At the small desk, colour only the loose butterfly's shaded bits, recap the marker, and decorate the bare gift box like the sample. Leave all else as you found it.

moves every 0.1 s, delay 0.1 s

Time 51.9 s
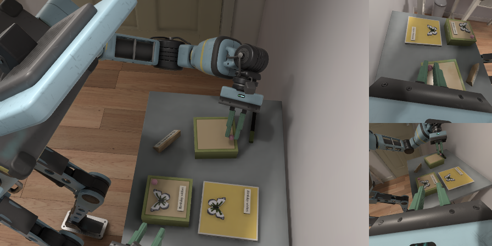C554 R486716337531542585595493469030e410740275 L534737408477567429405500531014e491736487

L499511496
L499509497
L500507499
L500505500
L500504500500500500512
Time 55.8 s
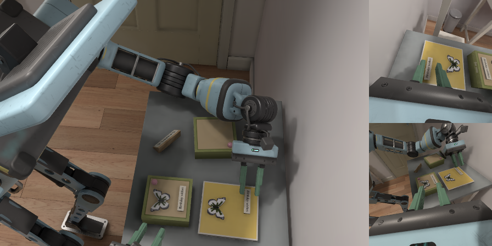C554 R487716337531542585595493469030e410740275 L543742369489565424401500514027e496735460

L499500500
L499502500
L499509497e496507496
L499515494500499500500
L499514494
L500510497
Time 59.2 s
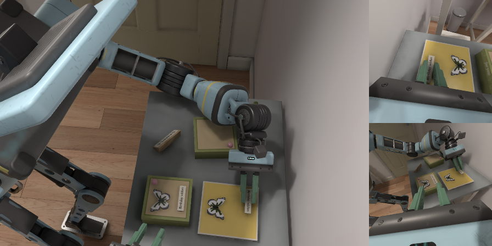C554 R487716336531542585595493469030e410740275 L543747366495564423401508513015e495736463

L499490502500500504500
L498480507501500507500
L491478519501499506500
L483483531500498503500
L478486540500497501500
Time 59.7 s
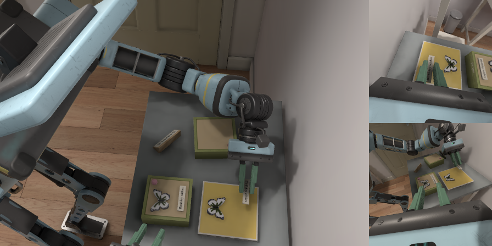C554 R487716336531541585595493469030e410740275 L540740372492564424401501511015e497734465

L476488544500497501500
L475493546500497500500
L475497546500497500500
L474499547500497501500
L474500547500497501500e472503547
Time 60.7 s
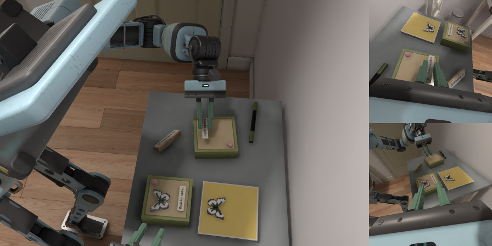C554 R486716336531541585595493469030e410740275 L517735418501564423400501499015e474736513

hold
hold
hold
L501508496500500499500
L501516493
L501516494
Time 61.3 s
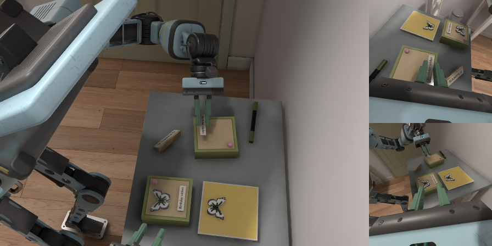C554 R486716336531542585595493469030e410740275 L516737419502564423400501499015e471735516

L501510497500499500500
L500508499
L500506499500500500511
L500504500
hold
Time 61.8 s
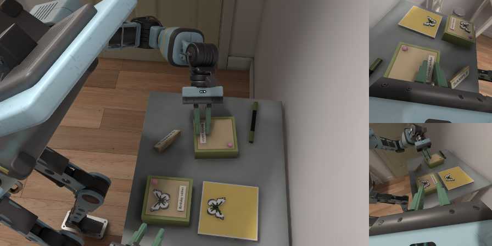C554 R486716336531542585595493469030e410740275 L516743417502564423400501498024e470738515

hold
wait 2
L500497500
L500493502500500500474
L500492511
L500494519
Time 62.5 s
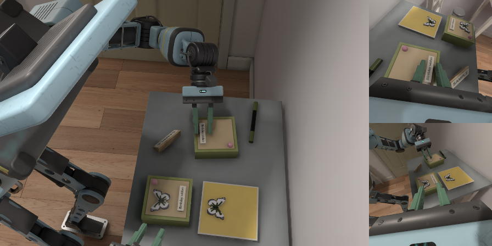C554 R486716336531542585595493469030e410740275 L516741417502564423400501498025e470737515

L500498515
L500501506
L500504500
L500505499
L500505500
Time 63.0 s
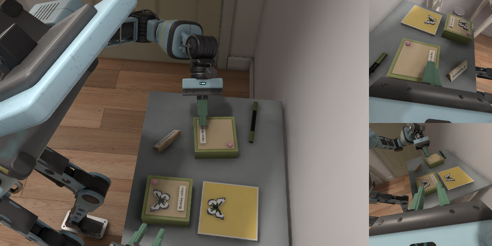C554 R486716336531542585595493469030e410740275 L516741423502564423400501498000e467735519

L500504500
L500503500
hold
L500499500
L500495498
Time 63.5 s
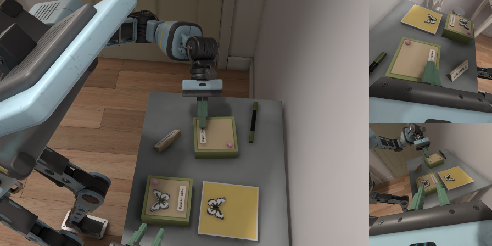C554 R486716336531542585595493469030e410740275 L516742423502564423400501498000e467735519

L500495489
L500498480
L500502485
L500504495
L500505500
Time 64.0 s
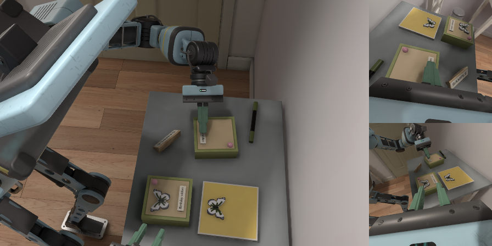C554 R487716336531542585595493469030e410740275 L516741417502564423400501498000e471737515

L500504500
L500503500
hold
L500499500
L500496498
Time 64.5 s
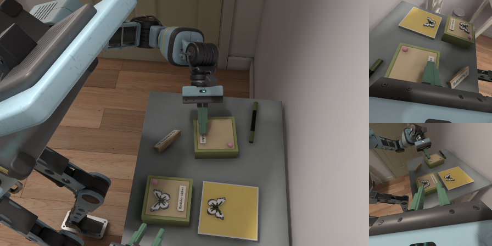C554 R486716336531542585595493469030e410740275 L516742417502564423400501498000e470737515

L500495489
L500497481
L500501485
L500504494
L500505500
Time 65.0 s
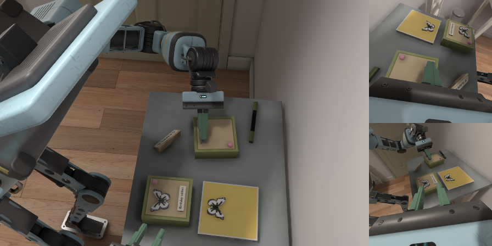C554 R487716336531542585595493469030e410740275 L516741411502564423400501498000e474739510

L500505501
hold
hold
L500494499
L501486497501500500530
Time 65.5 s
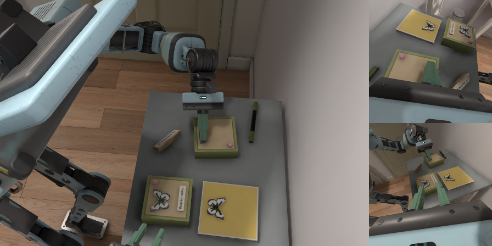C554 R486716336531542585595493469030e410740275 L516742411502564423400501498000e473739511

L503486490505503497500
L504493484510506495500
L505496480513508493500
L505497479514508493500
L506498479514508493500
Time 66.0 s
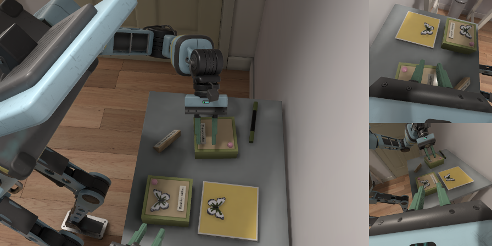C554 R487716336531542585595493469030e410740275 L518737404501575434401509508030e484735501

L506499479513508494500
L506500478513509494500
L507501477514509494500
L507502477514509495500
L506502477513510496500
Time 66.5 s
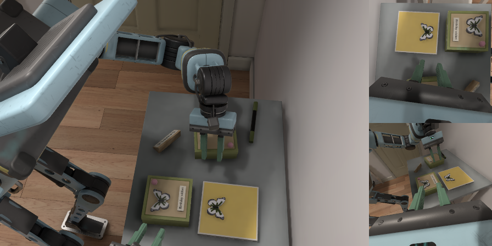C554 R486716336531542585595493469030e410740275 L521736391501589455405515527030e496728482

L506502476513510496500
L506503477513509496500e511478465
L506505479513510497500e510473468
L506507481513511498500e508471468
L506508481513511499500e505473467
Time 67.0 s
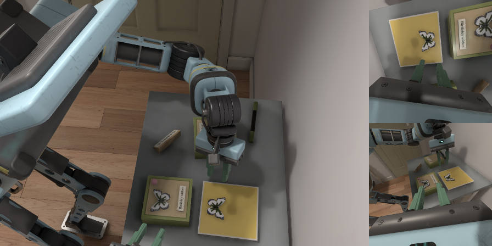C554 R486716336531542585595493469030e410740275 L524738379501598479413511548030e503717462

L505509481513510499500e502474466
L505508483512509499500e499477468
L505505486509507499500e497484472
L503503492505504499500
hold
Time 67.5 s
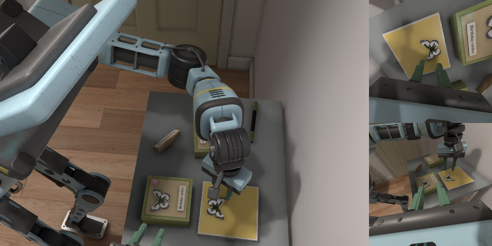C554 R486716336531542585595493469030e410740275 L526742370500600500423500563030e504704444

L500500500
hold
L499502499
L499508499
L499514500500501500500
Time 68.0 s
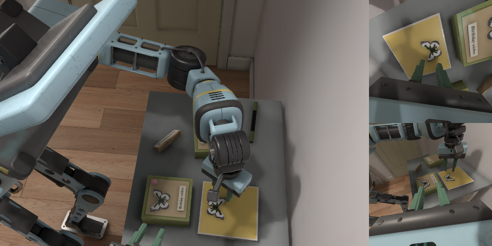C554 R486716336531542585595493469030e410740275 L526743370501600500423500563030e504704443

L500515500
L500514500
L500510500
L500507500
L500505499
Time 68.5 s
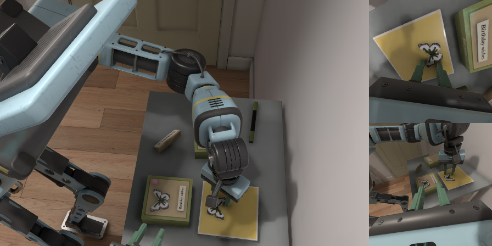C554 R486716336531542585595493469030e410740275 L526750370501600500423500564030e503707443

L500504500
L500502500
L500501500
L500501500500500500485
hold
hold
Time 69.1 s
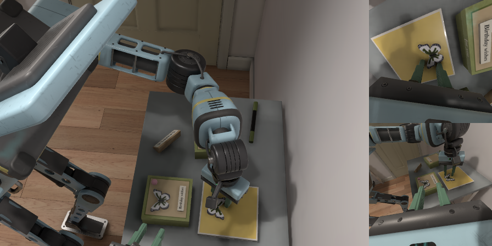C554 R486716336531542585595493469030e410740275 L526751370501600500423500564028e503708443

hold
hold
L500501500498500501495
L500501500496500503500
L500502500496500503500
hold
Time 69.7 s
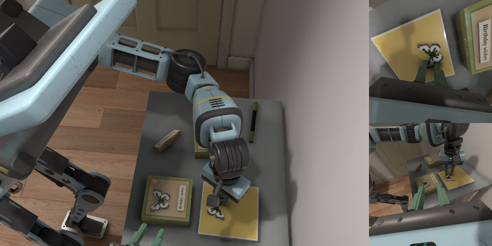C554 R486716336531542585595493469030e410740275 L526751370498600498423500564019e503708444

L500502500
L500502500499500500500
hold
hold
L500502500497500502500
L500501500495500504500
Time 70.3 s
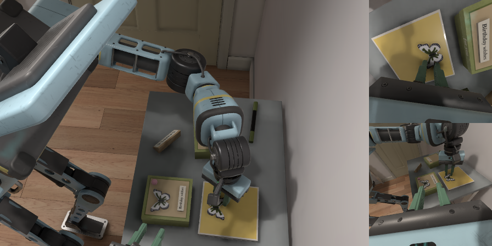C554 R486716336531542585595493469030e410740275 L526751370498600496423501564019e503709445

L500502500496500503500
hold
L500500500
L500499500500500500512
L500498500
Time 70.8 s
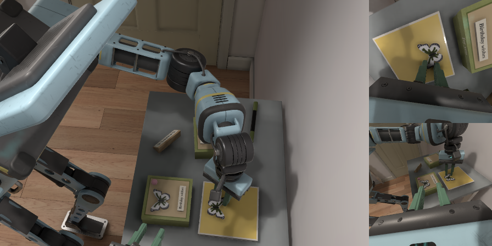C554 R486716336531542585595493469030e410740275 L526751370494599492424501564018e504710447

hold
hold
hold
L502497502505500496500
L502494503509501493525
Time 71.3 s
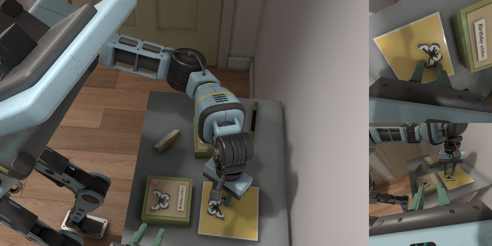C554 R486716336531542585595493469030e410740275 L526750370494599492424501564030e504710447

L500495500506506495500
L497498498502511498500
L496499497501515499500
L495500496500518500500
L495500496500518500500
